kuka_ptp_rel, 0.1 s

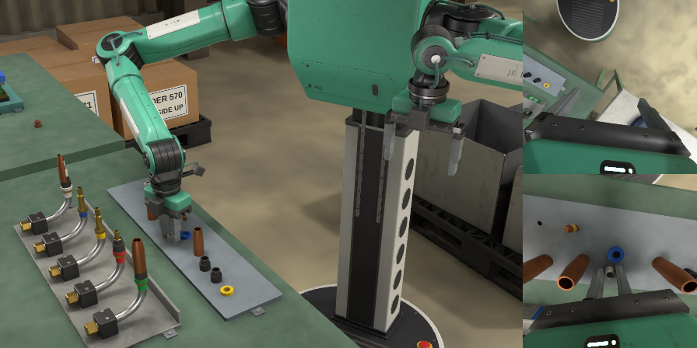R joints 64 55 -95 109 -114 70 -114, 489 -277 15, 0 1 -100, 13 99 1, 22. L joints 90 65 -76 130 99 -100 66, 426 282 331, 0 0 -100, 0 100 0, 110. Torso joints 738. Base. Camera 1501 606 884, -75 -47 -47, -52 85 -1

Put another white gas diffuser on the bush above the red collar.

R: GRIP(0.0)
